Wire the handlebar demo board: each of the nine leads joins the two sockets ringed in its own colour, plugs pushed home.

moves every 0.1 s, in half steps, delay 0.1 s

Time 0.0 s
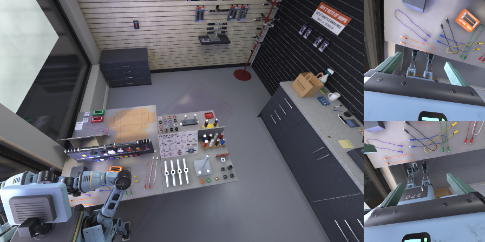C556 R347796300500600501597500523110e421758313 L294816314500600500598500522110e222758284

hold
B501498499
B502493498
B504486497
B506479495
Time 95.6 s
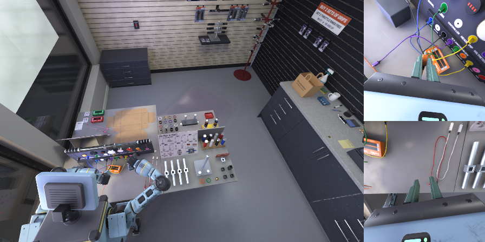C556 R417850360497600507594500535026e482786314 L343866354456579544572501570012e297789327

L581524584500538498500e544538501
L564530594500546500500e528530499
L547536602502552500500
L529540599502552498500
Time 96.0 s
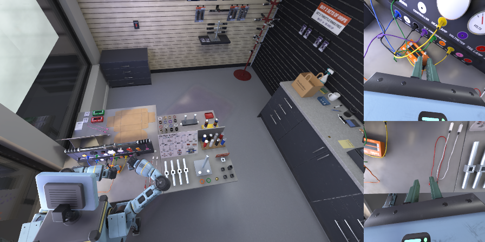C556 R417849360497600507594500535026e482786314 L358872373472579555590501544012e304796327

L514542591500546498500
L501542580500536500500
L493544565500526500500
L493552543500514500500
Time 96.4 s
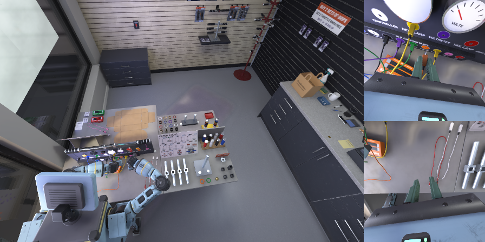C556 R417850360497600507594500535026e482786314 L360880390488579560598501518012e303803328

L493558525e498562498
L497560510e500562496
L496554502e503544494
L500540496
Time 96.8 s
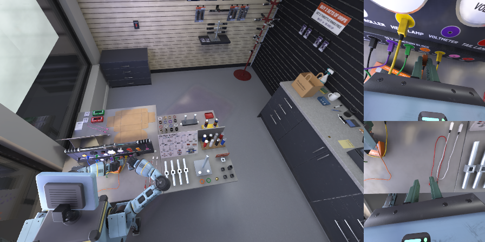C556 R417850360497600507594500535026e483787314 L359892394490579560599500516012e303814327

L499530492
L499522494
L498510500
hold
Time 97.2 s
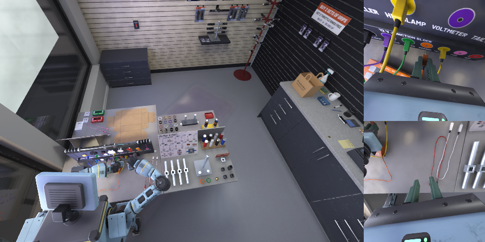C556 R417850360497600507594500535026e482786314 L359897393490579560599500516012e304817326

L500502502
hold
hold
hold
L497504508502502500500
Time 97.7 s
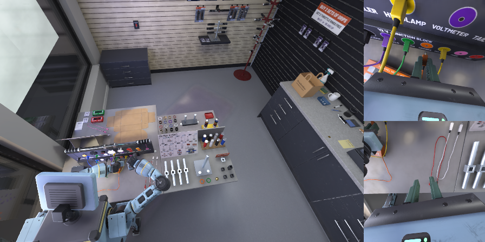C556 R417850360497600507594500535026e482786314 L359897393490579560599500516012e305818326

L498508514
L498508514
L499502512
L498498514
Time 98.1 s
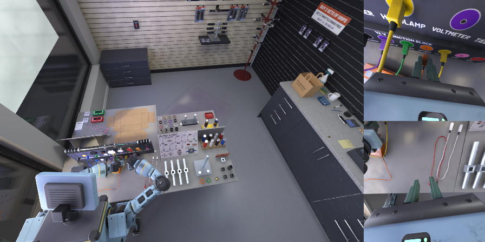C556 R417850360497600507594500535026e482786314 L358898396490579561599500515012e306819326

L498498516e504514496
L498500518e504518496
L498500520e506516495
L498500520e508512497
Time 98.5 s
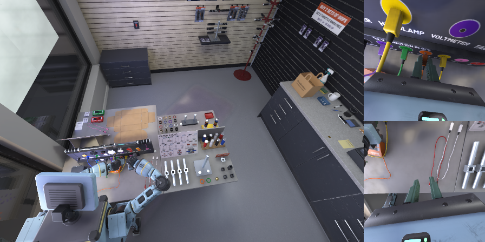C556 R417850359497600507594500535026e482786314 L358898399490579560599500516012e306822325

L497500525
L496500523
hold
hold
R515516529510506503500 L497500510
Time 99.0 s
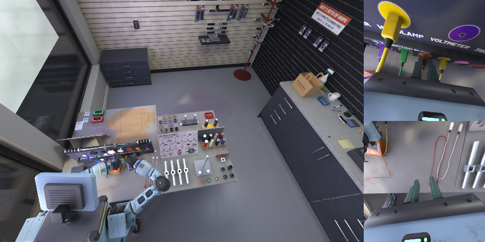C556 R417849359497600507594500535026e482786314 L358898400490579560599501516012e307823324

R530532555521514508500 L496500504504500500514
R547552577531522509500
R556564592537528510500 L496498500
R559574596539530508500e515532486 L499482488
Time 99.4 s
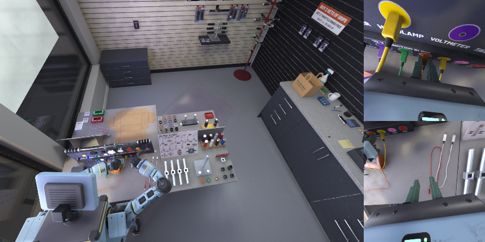C556 R424858372494597524597500524026e487793310 L358898400490579561599500516012e306822325

R558580592541528506500e506528497 L503462470
R553586585539526504500 L508438447
R551588577534524502500 L509422433
R541574562528518501500 L500412422498500500500
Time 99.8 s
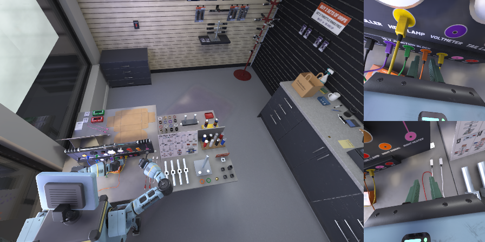C556 R436875392498586551600500504026e486800312 L359889392490578562599500516026e299812328

R531556547522512500500e490540515 L481414416494502499500
R516538535 L443430422488504499500
R505528528504504500500 L406450432482504498500
R498520522502502500500 L385466440478504498500
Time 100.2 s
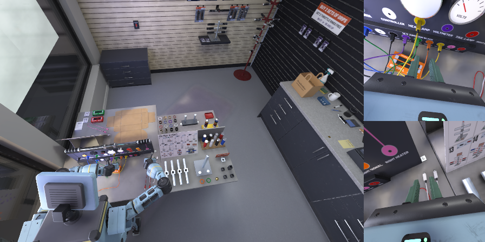C556 R441886401502579561600500496026e483806316 L351872375492581557599500513026e281799327

R498512514 L379470445478506498500
R501506506 L379472443478506498500
L379472443478506498500
L379472445478506498500
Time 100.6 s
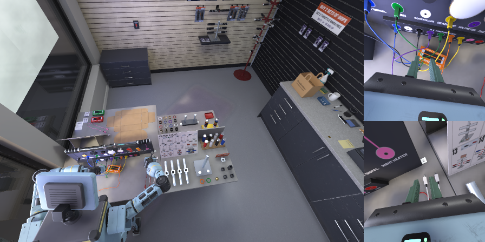C556 R441889404503579562600500496026e482806317 L326866363496589545600500509026e253792318

L379472445478506498500
L377472445478508498500e396478411
L377472445478508498500
L379472445478506498500
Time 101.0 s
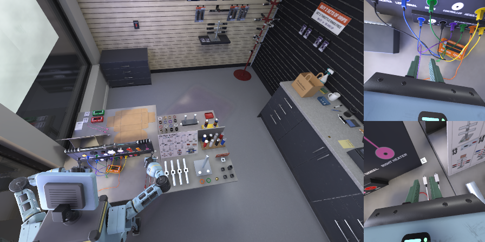C556 R441888404503579562600500496026e482806317 L297858350499596529600500502026e230787299

L379474443478506500500
L379470445478506500500
L382472446478506500500e447506399
L403476456482506500500e463508419
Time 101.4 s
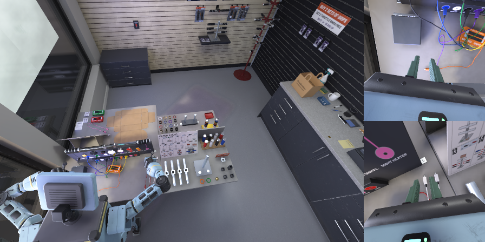C556 R441889404503579562600500496026e482806317 L274853340500599516600500499026e216789276

L430484467486504500500e478504444
L462492484492502501500e489504471
L487496495
hold
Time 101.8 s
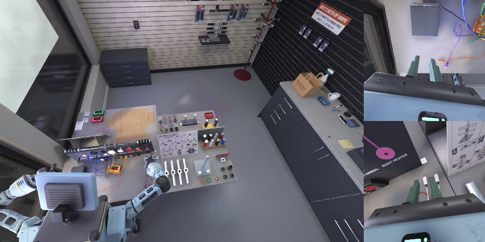C556 R441888404503579562600500496026e482806317 L262850334501600509600500496026e213790269

hold
R498522502
R497548506
R495574511
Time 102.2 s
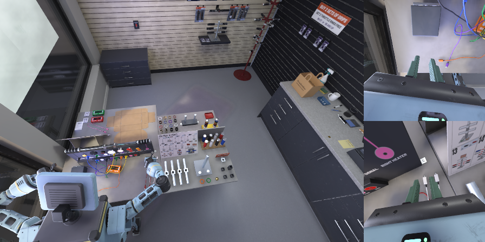C556 R441892404503579562600500496026e480809319 L262850334500600508600500496026e213790269

R497584512
R499566508
R499534506500500500500
R499512506
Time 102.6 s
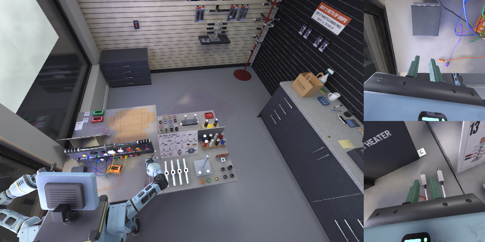C556 R440906407503579562600500496026e475816324 L262850334500600508600500496026e213790269

R500506504
R500508504
R500510504
hold
hold
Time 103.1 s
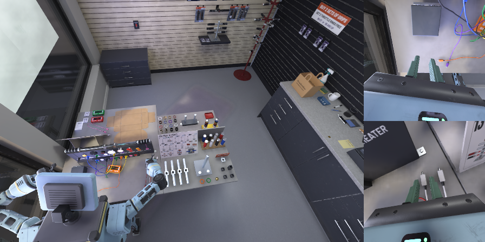C556 R440907407503579562600500495026e474816324 L261850334500600508600500496026e213790269

R500508504
R500504504498500500474
hold
L500500502
R500504504
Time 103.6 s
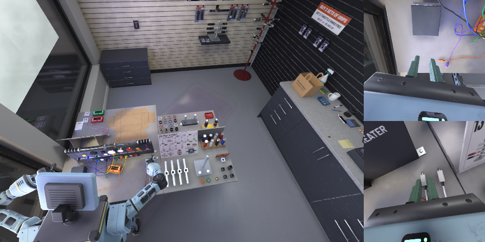C556 R440907407503579561600500495012e474816324 L262850334500600508600500496026e213790269

R498500504
R494482501
R488456497502498502500
R474430483502496500500e521460486
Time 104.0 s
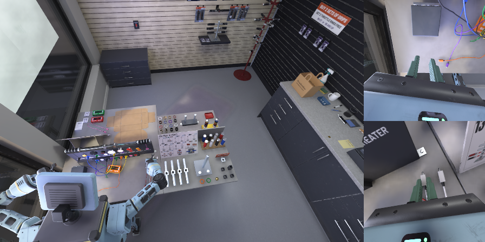C556 R439903407502579562600500496012e476814323 L262850334500600508600500496026e213790269

R462418468500496500500
R451418453498496500500
R443426442498496500500
R439432436500496500500
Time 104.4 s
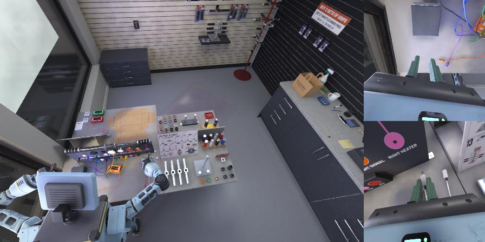C556 R431887399501579561600500498012e481806319 L261850334500600508600500496026e213790269

R437434434500496500500
R433436437
R429440439500496500500e489478511
R420446444500496500500e479476526
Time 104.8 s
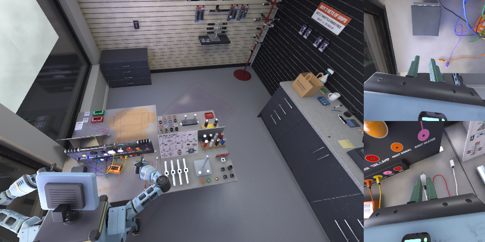C556 R417873385499579562600500501012e481802318 L262850334500600508600500496026e213790269

R414454449500496500500e460480543
R406464454498496500500
R399468463
R394480471500496500500
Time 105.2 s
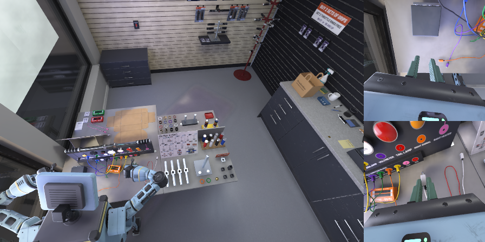C556 R395863373497579562600500504012e471798329 L262850334500600508600500496026e213790269

R391488478500496500500e403490569
R390494486500496500500e394492564
R388500492500496500500e389498556
R387508496498496500500
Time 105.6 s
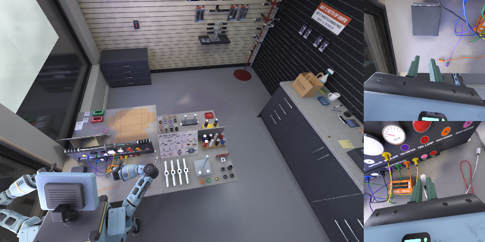C556 R375861370496579562600500507012e448797342 L262850334500600508600500496026e213790269

R388510502500494500500
R390518510500494500500
R393524518500494500500
R396530525500494502500
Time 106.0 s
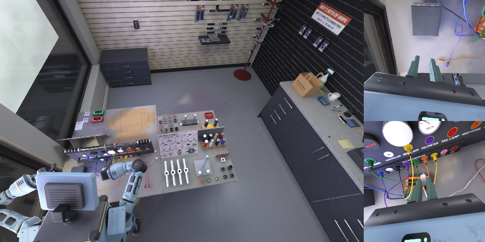C556 R348865371494579561599500510012e425801348 L262850334500600508600500496026e213790269

R399534531
R410538538500494502500
R422536545500494500500
R447534554502494500500
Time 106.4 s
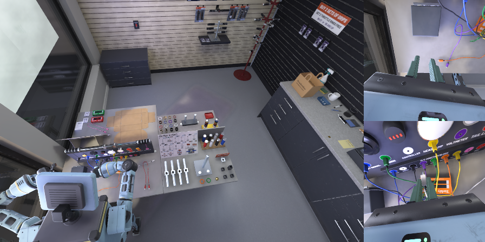C556 R330872377492579560599500514012e407807348 L261850334500600508600500496026e213790269

R470530560502494500500
R490518553
R496506541
R499498526500500502500
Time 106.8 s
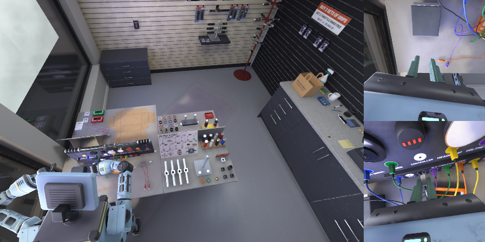C556 R323877389490579561599500516012e402810347 L262850334500600508600500496026e213790269

R498498516
R499500512
R499500508
R501500506
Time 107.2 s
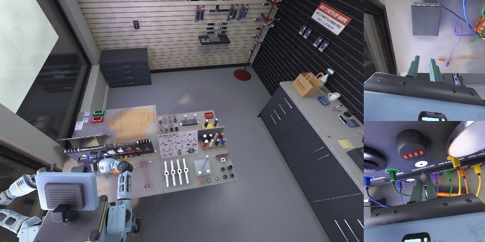C556 R323877391490579561599500516012e402810347 L262850334500600508600500496026e213790269

hold
hold
hold
R499502506502500500500
R498504514504500500500
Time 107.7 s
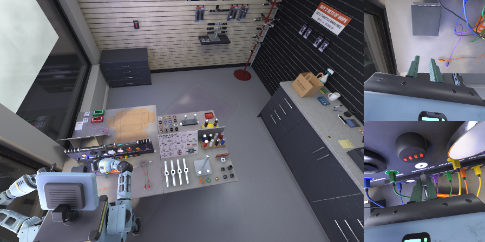C556 R323877392490579561599500516012e402810347 L262850334500600508600500496026e213790269

R498504516
R498502514
R497500512
R498498516
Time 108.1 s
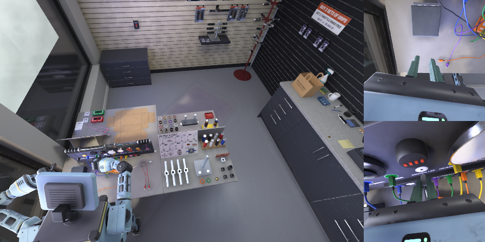C556 R322877395490578562599500516012e400811347 L262850334500600508600500496026e213790269

R498500518
R498500520
R498500522
R499500526
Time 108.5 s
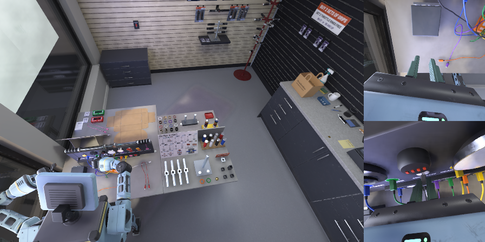C556 R322877398490578561599500516012e399811347 L262850334500600508600500496026e213790269

R498500520
hold
hold
R502500514
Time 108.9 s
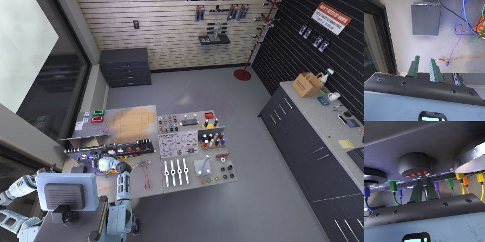C556 R322877398490579561599500517012e399811346 L262850334500600508600500496026e213790269

R503500508504502502514
R505500506
hold
hold
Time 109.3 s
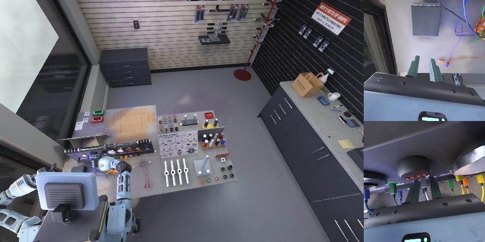C556 R322877399490578562599500516026e399811347 L261850335500600508600500496026e213790269

R500496496
R502482486
R509464471
R531450456500510500500
